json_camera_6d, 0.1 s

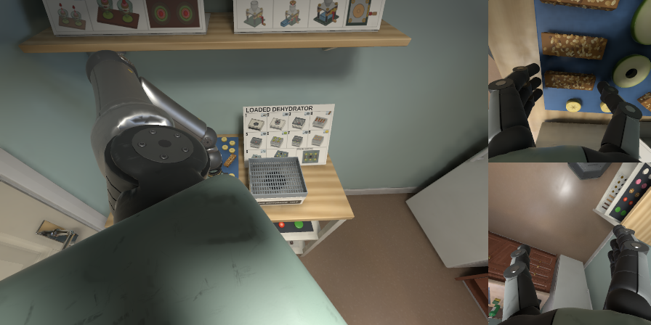R 515 254 209, 0 61 79, -53 -67 52, 126, tips 0 -75 145, 23 74 147, 0 74 147, -23 74 147. L -116 128 846, 0 61 79, -3 -79 61, 91, tips 0 55 145, 23 -54 147, 0 -54 147, -23 -54 147. Base. Head 58 52. Camera 781, 0 -61 -79
{"right": {"position": [0.515, 0.254, 0.209], "rotation": [-0.846, 0.422, -0.327, -0.533, -0.668, 0.519], "gripper": 0.126, "thumb": [0.000, -0.075, 0.145], "index": [0.023, 0.074, 0.147], "middle": [0.000, 0.074, 0.147], "ring": [-0.023, 0.074, 0.147]}, "left": {"position": [-0.116, 0.128, 0.846], "rotation": [-0.999, 0.027, -0.018, -0.032, -0.788, 0.615], "gripper": 0.091, "thumb": [0.000, 0.055, 0.145], "index": [0.023, -0.054, 0.147], "middle": [0.000, -0.054, 0.147], "ring": [-0.023, -0.054, 0.147]}, "base": [0.000, 0.000, 0.000], "head": [1.008, 0.910]}

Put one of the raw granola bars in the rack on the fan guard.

{"right": {"position": [0.515, 0.254, 0.209], "rotation": [-0.846, 0.421, -0.328, -0.533, -0.668, 0.519], "gripper": 0.126, "thumb": [0.000, -0.075, 0.145], "index": [0.023, 0.074, 0.147], "middle": [0.000, 0.074, 0.147], "ring": [-0.023, 0.074, 0.147]}, "left": {"position": [-0.116, 0.132, 0.852], "rotation": [-0.999, 0.028, -0.017, -0.033, -0.789, 0.614], "gripper": 0.081, "thumb": [0.000, 0.048, 0.145], "index": [0.023, -0.049, 0.147], "middle": [0.000, -0.049, 0.147], "ring": [-0.023, -0.049, 0.147]}, "base": [0.000, 0.000, 0.000], "head": [1.007, 0.910]}
